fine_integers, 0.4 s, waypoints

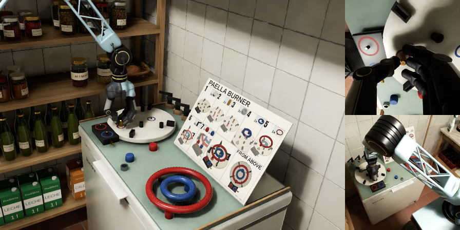R 671 260 928, 1 0 -100, 98 -18 1, 10, tips 0 -16 175, 30 7 175, 0 17 178, -30 9 175. Base. Camera 119 -906 1623, 51 73 -46, 83 -55 5
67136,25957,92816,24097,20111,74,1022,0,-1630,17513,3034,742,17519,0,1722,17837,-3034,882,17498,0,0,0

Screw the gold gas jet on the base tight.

67207,26018,92785,30081,8927,56,0,0,-316,16984,3034,718,17521,0,653,17444,-3034,948,17504,4,0,-1
